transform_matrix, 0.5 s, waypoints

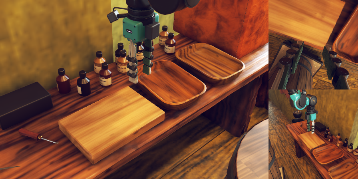R 721 91 189, 0 -1 -100, 34 -94 1, 44. Camera 123 445 653, 70 -39 -60, -49 -87 0
matrix: 0.941 0.338 -0.002 0.721 0.338 -0.941 -0.007 0.091 -0.004 0.006 -1.000 0.189; gripper: 0.044

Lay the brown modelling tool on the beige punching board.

matrix: 0.850 0.526 -0.003 0.773 0.526 -0.850 0.004 0.280 -0.001 -0.005 -1.000 0.120
